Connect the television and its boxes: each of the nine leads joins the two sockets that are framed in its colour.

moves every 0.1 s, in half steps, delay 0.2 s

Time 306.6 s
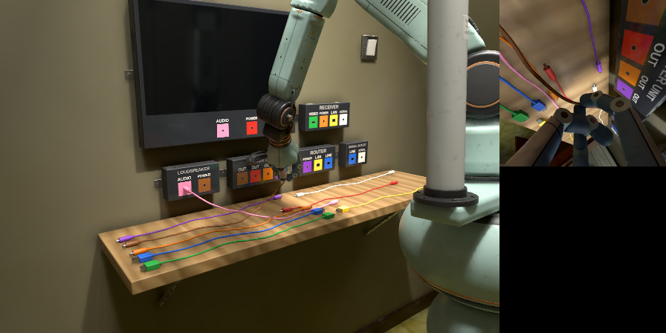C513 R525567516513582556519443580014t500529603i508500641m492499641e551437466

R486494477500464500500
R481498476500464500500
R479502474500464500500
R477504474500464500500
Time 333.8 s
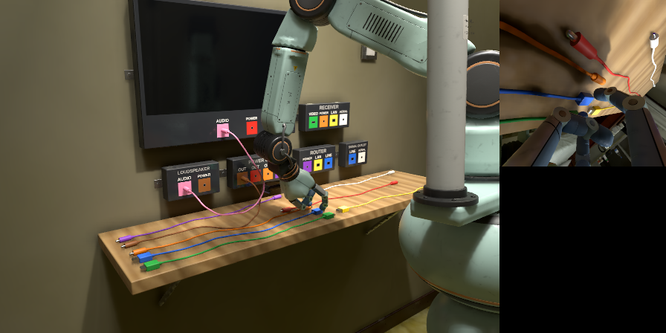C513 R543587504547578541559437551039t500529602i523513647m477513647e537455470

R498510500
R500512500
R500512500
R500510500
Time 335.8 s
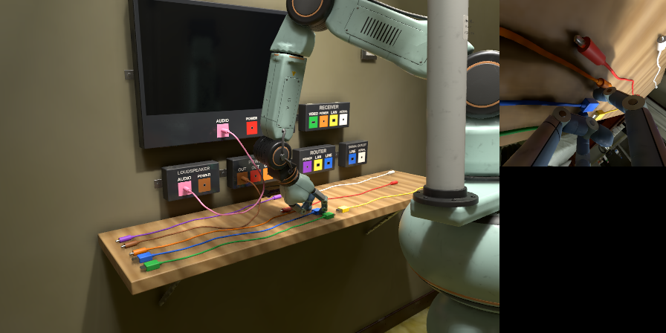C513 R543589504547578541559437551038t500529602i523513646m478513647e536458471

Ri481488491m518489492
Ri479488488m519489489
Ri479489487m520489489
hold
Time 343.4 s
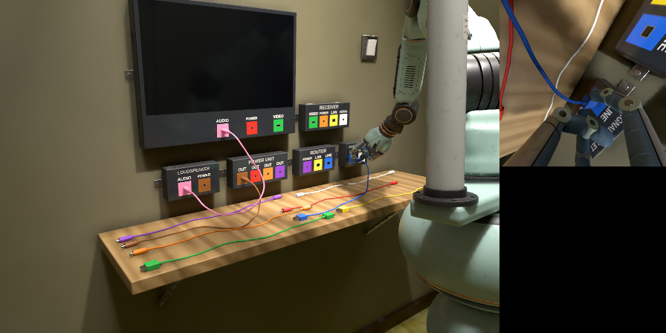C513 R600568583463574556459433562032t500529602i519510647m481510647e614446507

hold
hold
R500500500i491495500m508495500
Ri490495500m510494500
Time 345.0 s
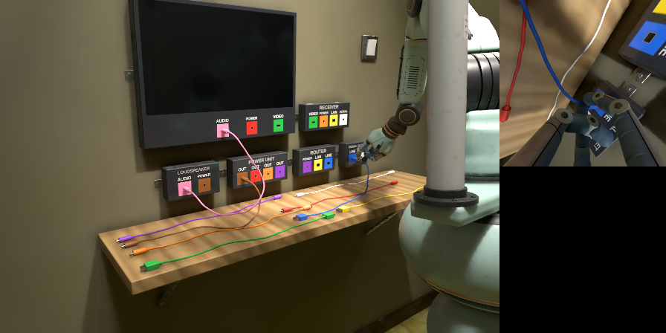C513 R601569582462574555458433562016t500529602i510503647m491503647e615446507

R481500528i496516503m503517503
R482500526i498521504m501522504
R486500521i502524506m497524506
R493502511i505526507m495526507
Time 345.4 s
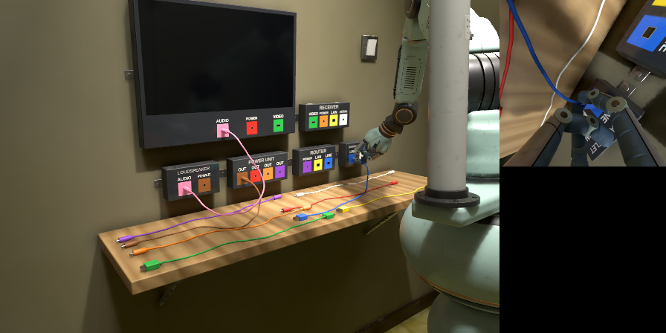C513 R600568584463575555458434562017t500529602i509495644m491495644e614447507

R500502500
R505502491
R507502489
R504500496i499497497m503496497
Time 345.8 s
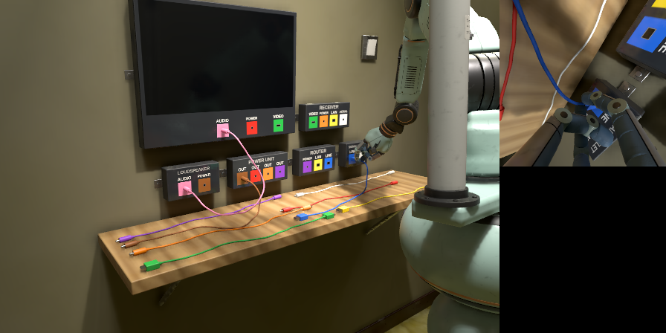C513 R600568583463575555458434562016t500529602i509503647m490503647e614447507

Ri499489495m505489494
Ri499484493m505483492
Ri499494498m505489494
Ri499502501m502499499
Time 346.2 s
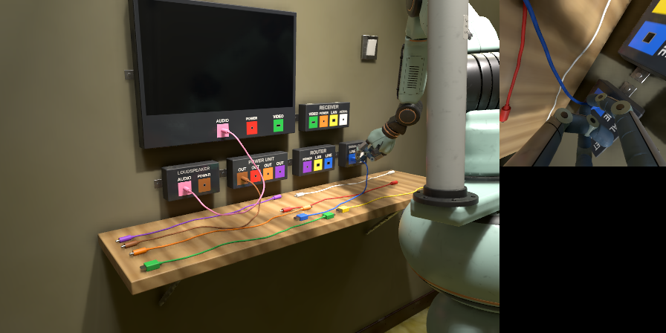C513 R601568582462574555458433562019t500529602i509507647m490507647e615446507

Ri507510503m493509502
Ri510511502m489511503
Ri510508501m490510502
R500500500
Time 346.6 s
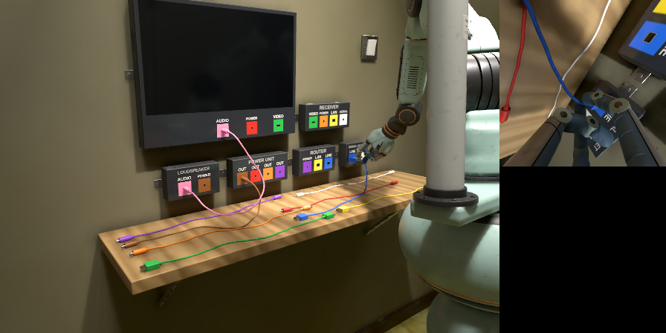C513 R601569581462574555458433562017t500529602i510503646m491502645e615446507

hold
hold
hold
hold
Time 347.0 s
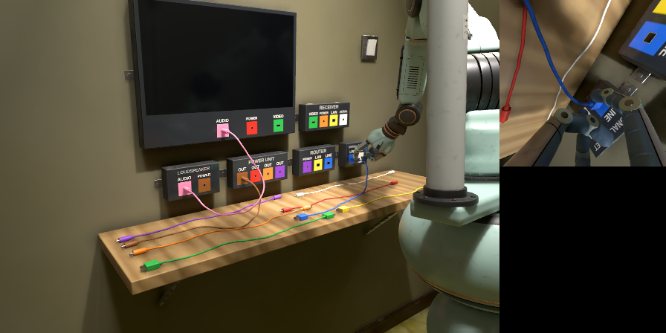C513 R601569581462574555458433562033t500529602i519511647m481511647e615446507

hold
hold
R512490477
R517484448502500502500
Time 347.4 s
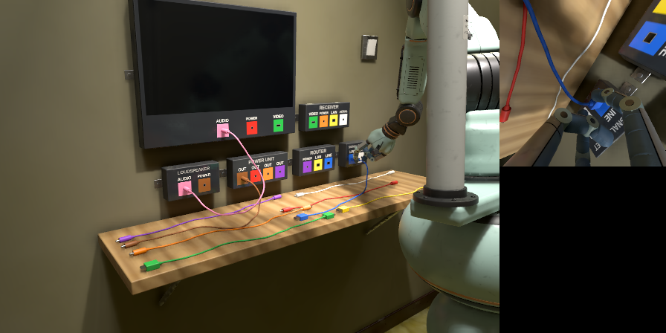C513 R601569581462574555458433562033t500529602i520511647m481511647e615446507

R497492426506502503500
R470506417509502505500
R436502438509502505500t500500501
R410496463509504507500
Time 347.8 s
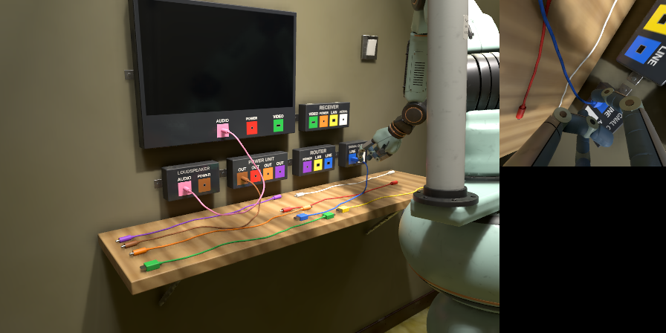C513 R602567571462573557460431560033t500529602i520511647m481511647e616442503

R399502470509502505500
R398514466506500503500
R409530457
R418546448502498502500
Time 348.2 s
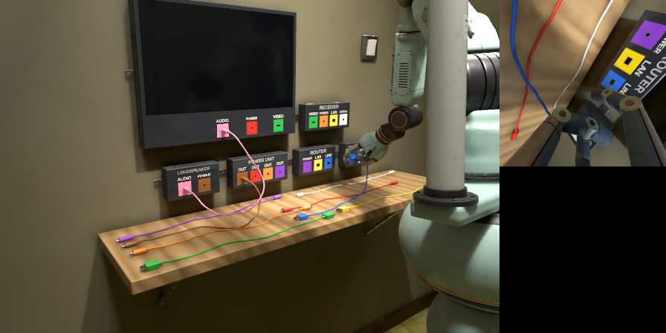C513 R585567561460567563464426556033t500529603i520511647m481511647e606441503

R420558448502496502500
R419560458
R416556482500498502500
R414548507500498502500
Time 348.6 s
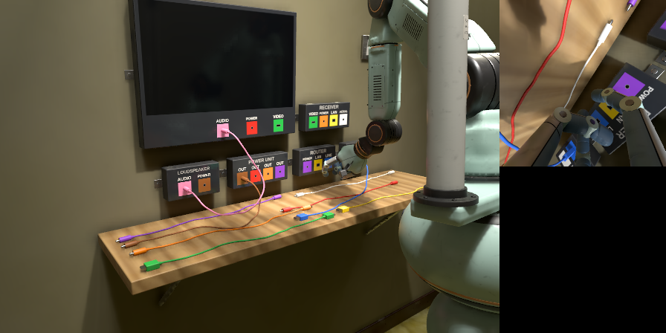C513 R566576551459565564464424554033t500529603i520511647m481512647e590449507

R432532525
R455516533
R480504522
R495500509
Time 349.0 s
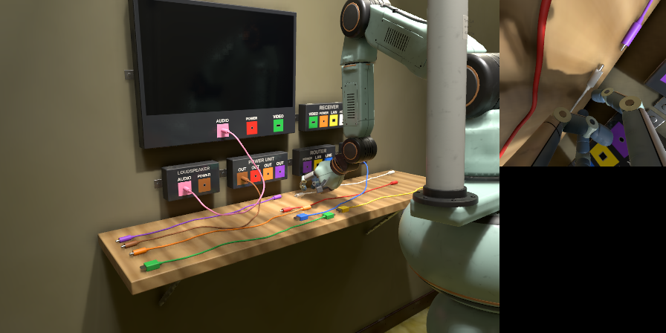C513 R548587551458565564464424554033t500529603i520511647m481512647e575460508

hold
R500500500
hold
R498500496
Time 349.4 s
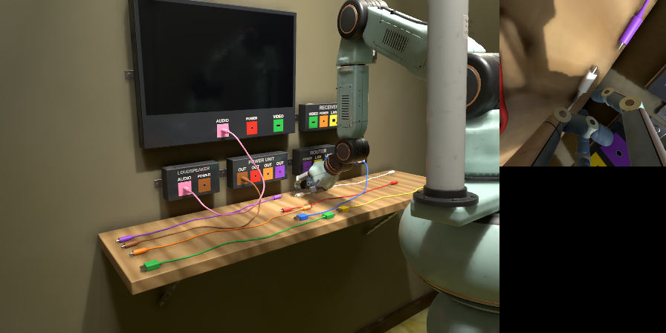C513 R546587554457565563464424554033t500529603i520511647m481512647e574460508

R493500493
R491500493
R493500493
R495500492
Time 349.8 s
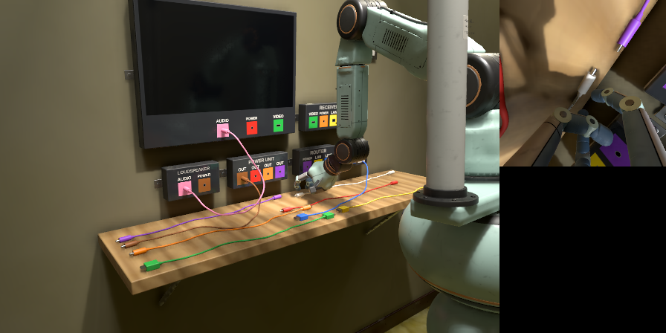C513 R545587553457564563464424554033t500529603i520511647m481512647e573461508

R495500492
R496504496
R498508498
R500510500
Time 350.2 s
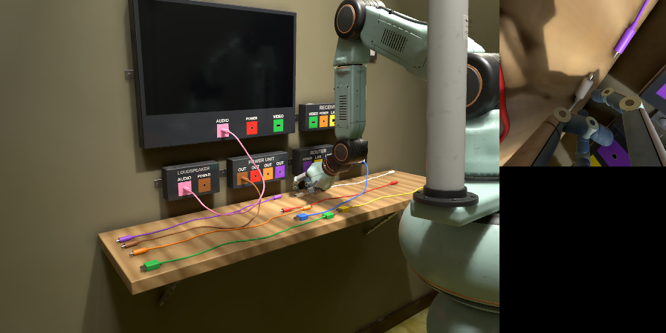C513 R544587552457565563464424554033t500529603i520511647m481512647e571460507

R500508500
R500508500
R500508500
R500510500
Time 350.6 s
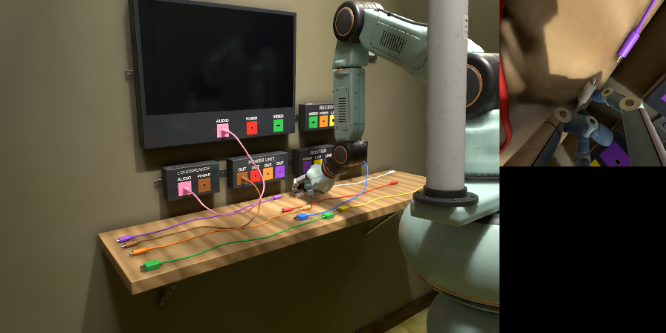C513 R543589552457565563464424554033t500529603i520511647m481512647e571462507

R500510500
R500500500
Rt500499500i500498500m499497500
hold
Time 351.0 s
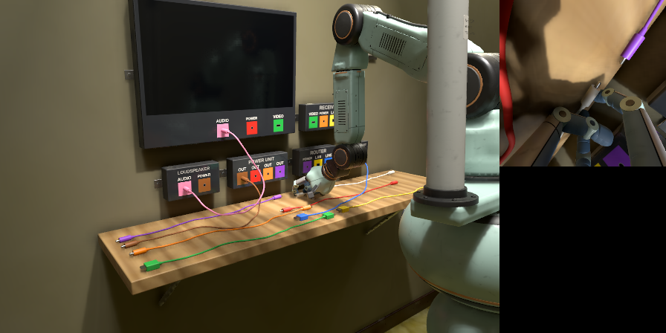C513 R543590551457564564464423553034t500529602i520512647m481513647e571464508

hold
Rm499498499
R500500500i499499499
Rm500497499
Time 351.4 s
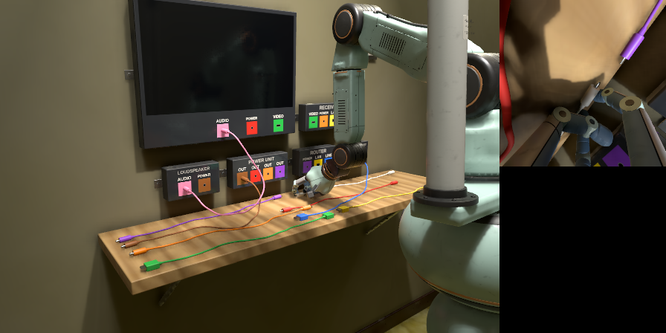C513 R543590552457564563464424554033t500528602i520511647m480512647e571463508

hold
hold
Ri501501501m501499501
R500500500
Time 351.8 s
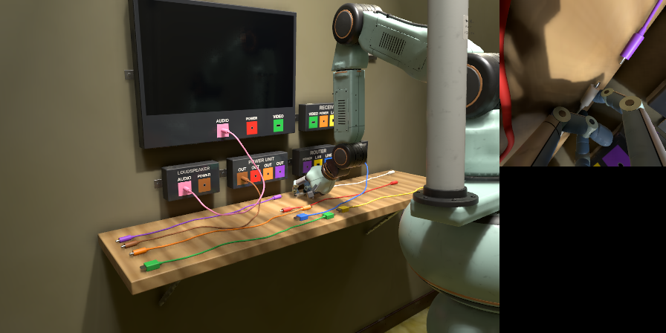C513 R543590552457564563464424554033t500528602i519511646m480511646e571463508

Rm502499501
R500500500m502500501
R502500496m501500500
R505500491
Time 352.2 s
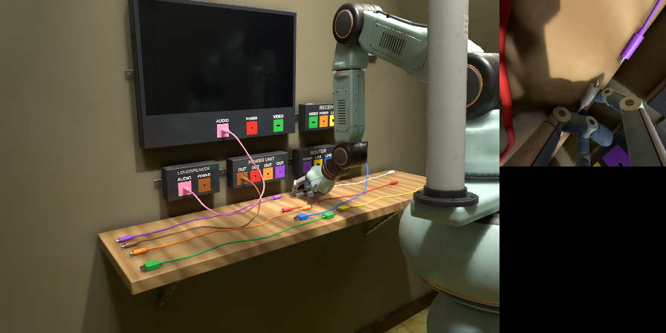C513 R543590551457564563464424554033t500528602i520512647m480511647e571463508

R510500483500504500500m499500498
R516500476500508500500m499500499
R517500470502514500500
R517500466500522500500
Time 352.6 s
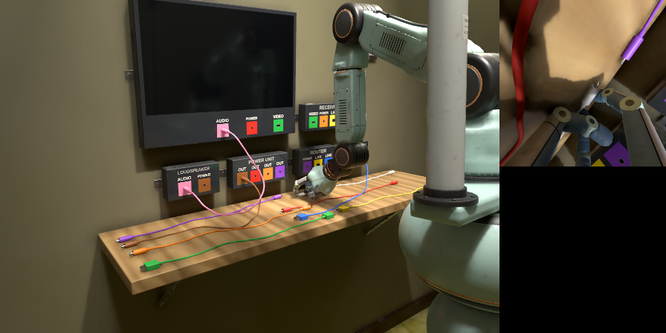C513 R545590549458565564465424554032t500528602i520512647m482511647e570463508

R515500468500526500500
R513500473500526500500
R506492483500518500500
R500478496
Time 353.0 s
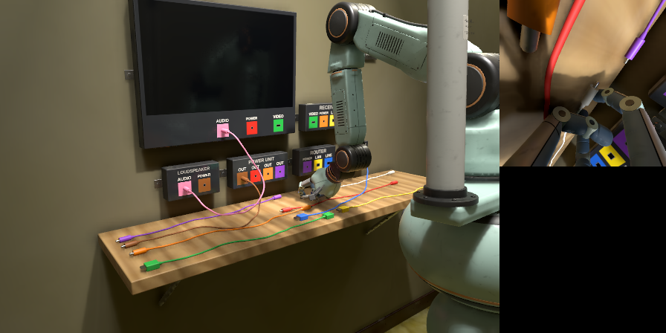C513 R549590543468564570473423558033t500528602i520512647m481511646e565463505

R498478502
hold
R498498502
hold
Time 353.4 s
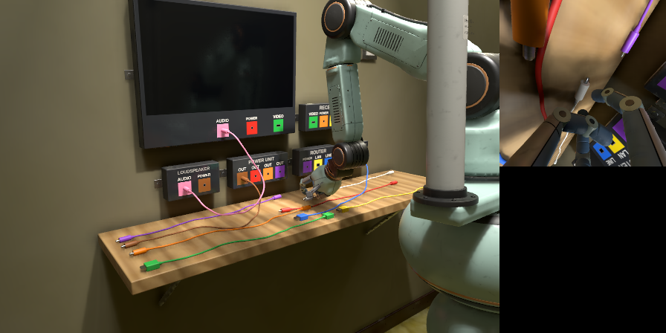C513 R550586541473564572478423560033t500528602i520512647m481511646e562460501

hold
R502486498500498498500
R502462496500492498500
R504456496498480500500
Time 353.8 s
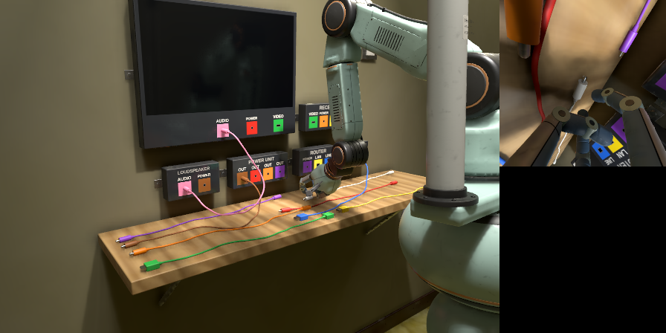C513 R549586541473564572478423560033t500528602i520512647m481511646e562460501

R507468493496470498500
R509484491496464498500
R507496491496462498500
R509502489496462496500
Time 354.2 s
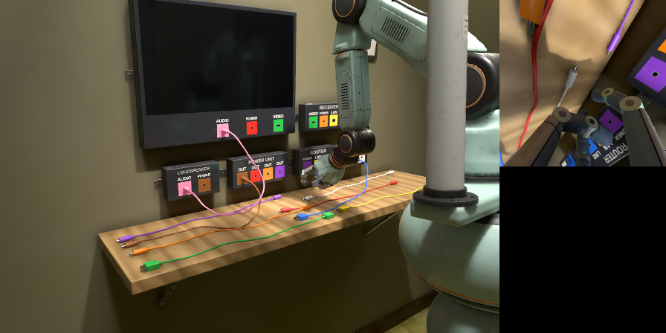C513 R550579540465566567469425558033t500528602i520512647m481511646e570451500

R511504487496462496500
R511506485496462496500
R511506485496464496500
R512504483496462496500
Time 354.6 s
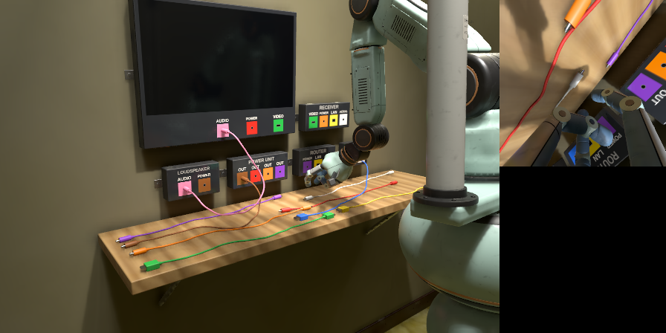C513 R551579537449569552452427549033t500528602i520512647m481511646e581449504

R514502479495462494500
R514500479495464494500
R512498481495464494500
R510496481497462494500
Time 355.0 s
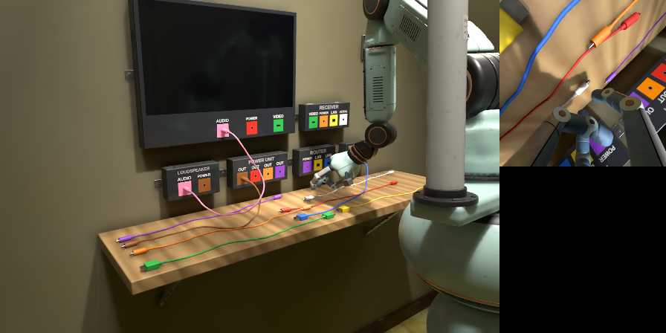C513 R554580532440572534437431535033t500528602i520512647m481511646e590448506

R509494485497462494500
R507494489497462494500
R504492496497462494500
R498490500499462494500
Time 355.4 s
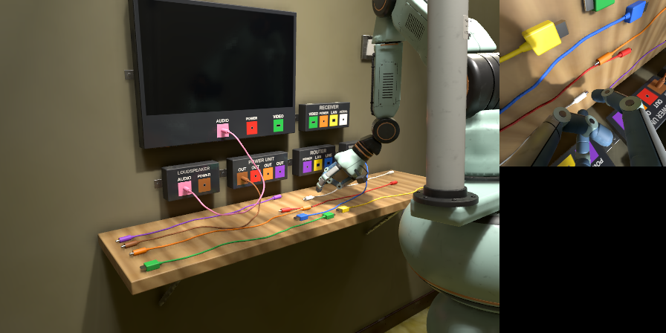C513 R556579528436575516427434517033t500528602i520512647m481511646e595446506

R495488507499462494500
R491490515499464494500
R488490521500464496500
R482490526502462496500
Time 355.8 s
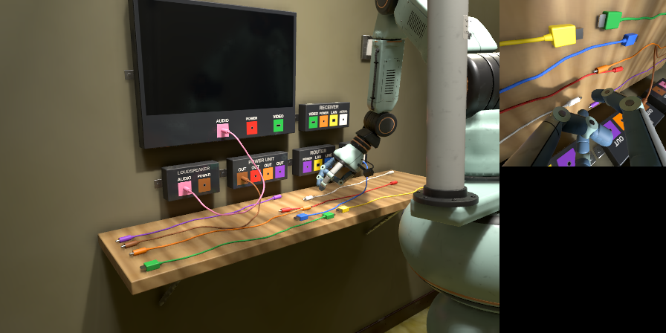C513 R556577527438578497422438496033t500528602i520512647m481511646e596445505

R481492530502462496500
R477500534502462496500
R476510539502464496500
R479522534502470498500
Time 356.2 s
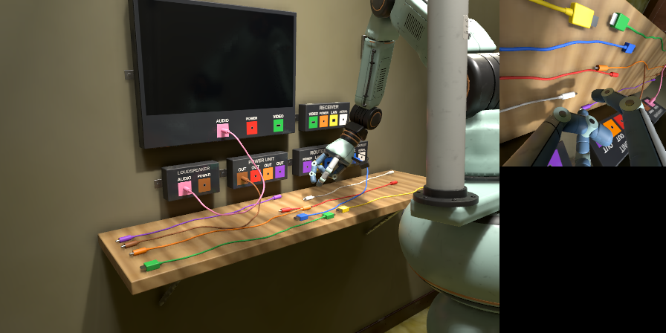C513 R553575533444580481424441473033t500528602i520512647m481511646e593447506

R486536523502480498500
R493532511500490500500
R496514502
hold
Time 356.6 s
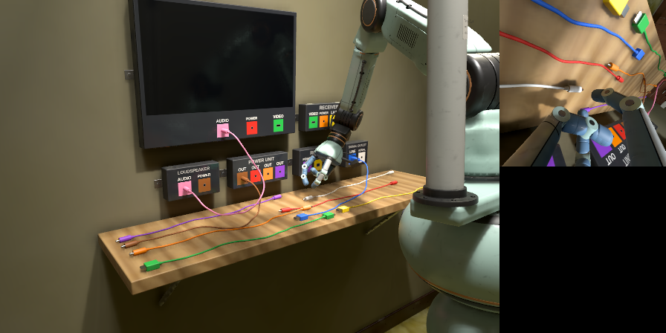C513 R549580539452582469430443456033t500528602i520512647m481511646e588457511

hold
R502500500
R502504504500498500500
R504508504
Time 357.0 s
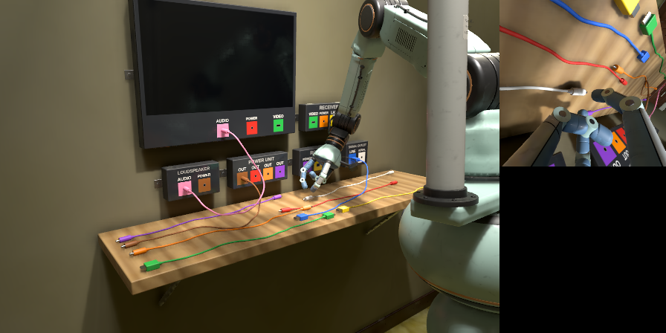C513 R549581540452582469431442456033t500528602i520512647m481511646e588459512

R504510504500498500500
R505510506
R507510505500498500500
R506510503
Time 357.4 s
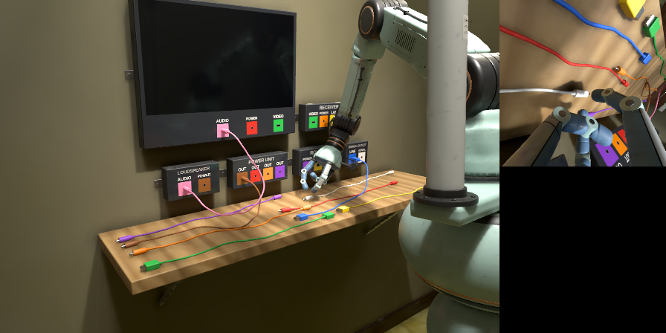C513 R550583540452582468432442455033t500528602i520512647m481511646e588460513

R504508504502498500500
R504508504502498500500
R502510504500498500500
R500512502
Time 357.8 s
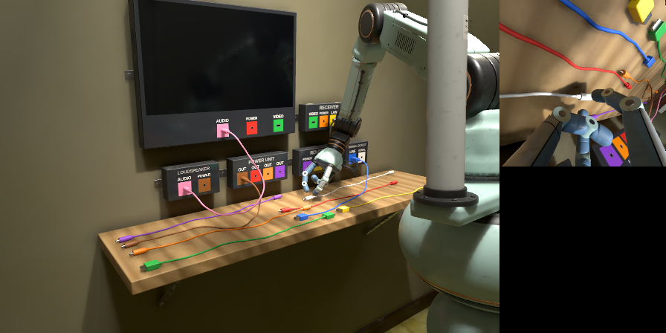C513 R551585541452582468433443454033t500528602i520512647m481511646e589462514

R500512500
R500510500
R500510500
R500510500
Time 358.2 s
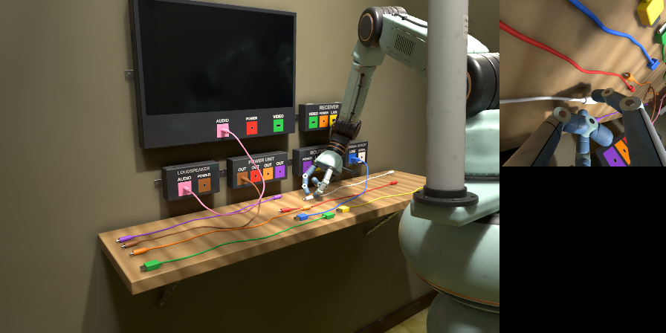C513 R551587542453582467433442453033t500528602i520512647m481511646e589464515

R500510500
R500510500
R500500500
Ri499498499m499499501
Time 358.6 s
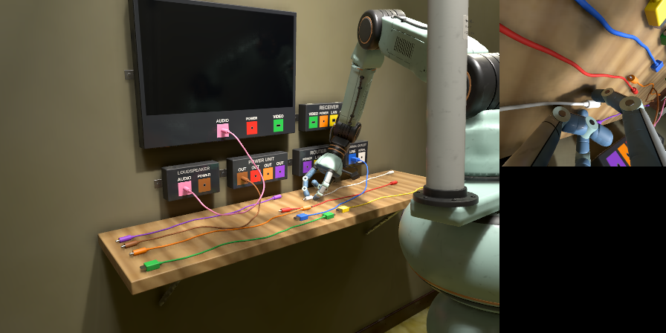C513 R551589542453582467433442453033t500528602i520512647m481511646e589466516

Rm499499501
hold
hold
hold
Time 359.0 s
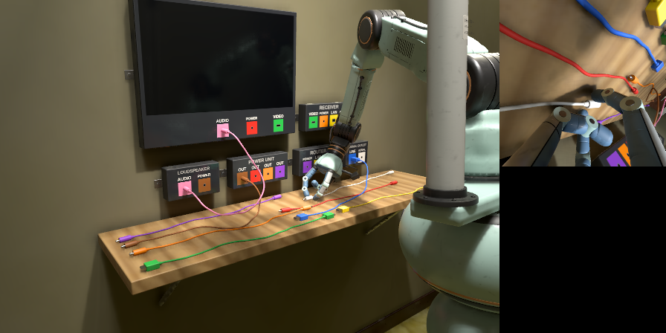C513 R551589542453582467433442453033t500528602i519511646m481511647e589466516

R500498498i501500501m498500500
hold
R500498500m499500499
Rm501500500
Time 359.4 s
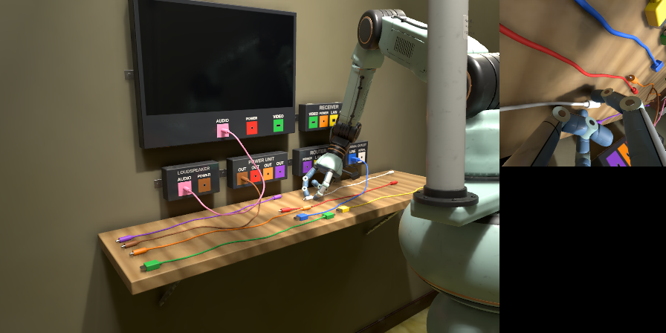C513 R551589542453582467433442453033t500528602i519511646m480511647e589466516

hold
hold
Ri485492497m514492497
Ri481489491m519489491
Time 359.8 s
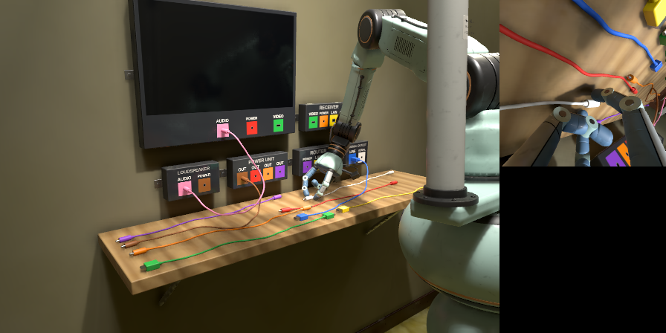C513 R551589542453582467433443453034t500528602i520511647m480511647e589465515

Ri480489490m519489490
Ri480489486m519490487
Ri479492485m521492485
Ri478494485m522494485
